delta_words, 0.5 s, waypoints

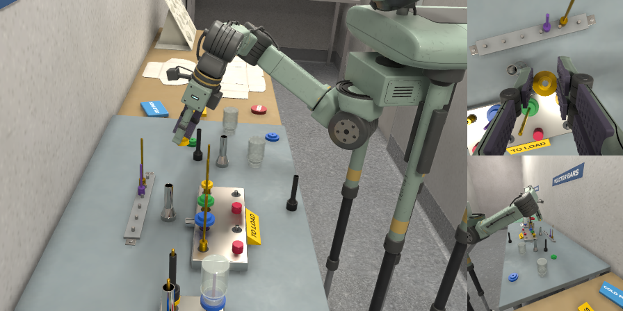R -85 512 1047, -34 94 9, 23 0 97, 26. Base. Camera 715, 3 47 88, 100 -7 0

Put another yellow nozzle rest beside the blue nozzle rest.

R right 76 down 4 near 172 ccw 14 close 26
